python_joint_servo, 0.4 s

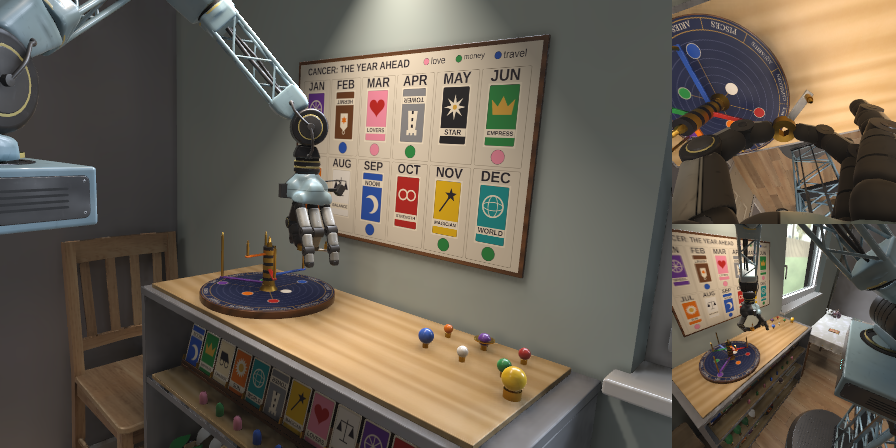R joints -26 50 -42 108 49 42 71, 693 -58 1050, -1 0 -100, -43 -90 0, 22, tips 0 -24 157, 30 94 176, 0 22 159, -30 95 176. Torso joints 717. Camera -181 -782 1301, 80 58 -16, 59 -80 5
arm.servo_j([-0.453, 0.880, -0.727, 1.877, 0.859, 0.740, 1.243])
arm.gripper.move(0.022)
arm.move_thumb(0.000, -0.024, 0.157)
arm.move_index(0.030, 0.094, 0.176)
arm.move_middle(0.000, 0.022, 0.159)
arm.move_ring(-0.030, 0.095, 0.176)
torso.move(0.717)

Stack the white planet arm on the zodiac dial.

arm.servo_j([-0.626, 0.915, -0.790, 1.789, 0.861, 0.831, 1.584])
arm.gripper.move(0.007)
arm.move_thumb(0.000, -0.007, 0.148)
arm.move_index(0.030, 0.095, 0.176)
arm.move_middle(0.000, -0.006, 0.142)
